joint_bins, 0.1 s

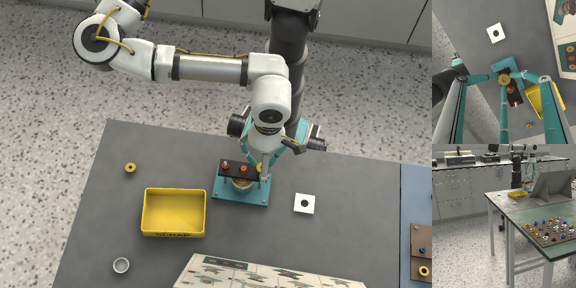R joints 69 24 -99 126 64 -88 148, 366 39 916, 0 0 -100, 72 -69 -1, 29, tips 0 -20 199, 19 11 199, -18 11 199. Torso joints 482. Base. Camera 943 132 2065, -46 -17 -87, -33 94 -1

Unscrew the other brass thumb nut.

129 128 127 128 128 129 122 16 128 133 126 121 124 125 135 124 125 128 128 128 128
